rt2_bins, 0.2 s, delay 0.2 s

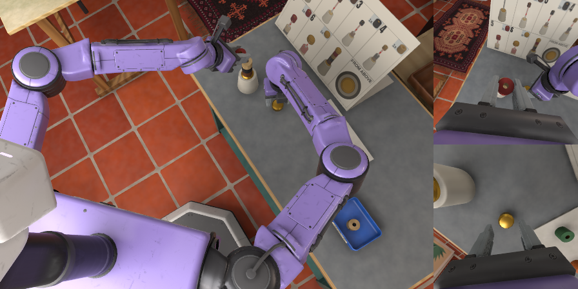R 590 -216 57, 0 0 -100, 33 -94 0, 54. L 634 -87 224, 56 -41 -72, -59 -81 0, 31. Base. Camera 131 -242 1070, 25 17 -95, 25 -96 -11

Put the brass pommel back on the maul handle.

0 128 128 128 128 128 128 107 130 127 126 128 128 128 197 128 128 128
